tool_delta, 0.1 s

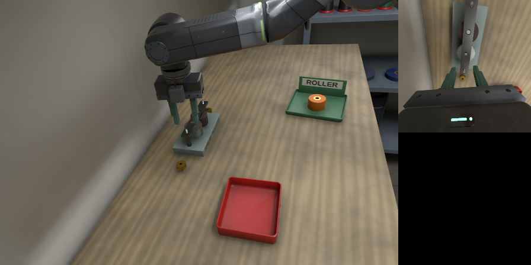R -93 421 615, 0 100 0, 99 0 -13, 40. Base. Camera 526, -8 61 79, 99 14 0

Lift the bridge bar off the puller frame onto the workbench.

R540509500500500515500 B500500500
